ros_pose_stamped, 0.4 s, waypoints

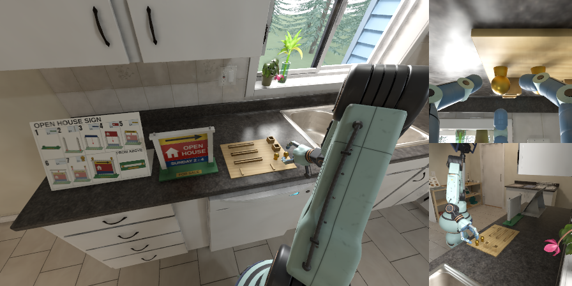R 275 -490 51, 67 -33 -67, 68 63 37, 50, tips 0 -33 147, 29 17 146, -28 16 147. Base. Head -37 41. Camera 39 159 634, 60 -45 -66, -60 -80 0
pose: {position: {x: 0.2746, y: -0.4897, z: 0.0508}, orientation: {x: 0.428, y: 0.807, z: 0.013, w: 0.407}}
gripper: {position: 0.0496}
thumb: {thumb_x: 0.0000, thumb_y: -0.0328, thumb_z: 0.1467}
index: {index_x: 0.0290, index_y: 0.0166, index_z: 0.1465}
middle: {middle_x: -0.0276, middle_y: 0.0164, middle_z: 0.1469}
base: {forward: 0.0000, left: 0.0000, turn_left: 0.000}
head: {pan: -0.645, tilt: 0.720}

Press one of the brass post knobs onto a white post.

pose: {position: {x: 0.2874, y: -0.4962, z: 0.0371}, orientation: {x: 0.428, y: 0.807, z: 0.013, w: 0.407}}
gripper: {position: 0.0343}
thumb: {thumb_x: 0.0000, thumb_y: -0.0245, thumb_z: 0.1467}
index: {index_x: 0.0227, index_y: 0.0134, index_z: 0.1465}
middle: {middle_x: -0.0196, middle_y: 0.0116, middle_z: 0.1469}
base: {forward: -0.0001, left: -0.0002, turn_left: 0.000}
head: {pan: -0.643, tilt: 0.720}
